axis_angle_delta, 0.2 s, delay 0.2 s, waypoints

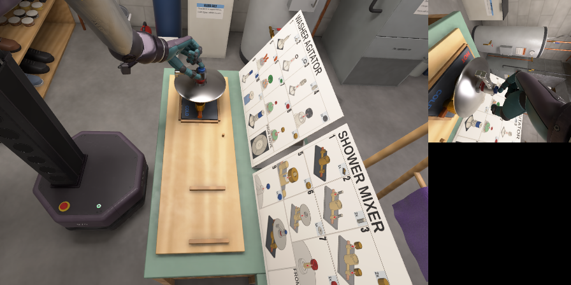R 528 4 159, 77 -15 -62, 20 98 1, 19, tips 15 23 124, 14 71 125, 7 44 74, -10 40 66, -21 39 60. Base. Camera 506 -571 668, 10 53 -84, 100 -4 9

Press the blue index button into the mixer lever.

position: -0.1 -0.1 -0.4; rotation: -0.56 0.83 -0.01 1.4; gripper: 2.1; thumb: 0.0 -0.3 0.0; index: 0.2 0.3 0.1; middle: 0.0 -0.1 -0.1; ring: 0.0 0.0 0.0; little: 0.0 0.0 0.0
base: 0.0 0.0 0.0
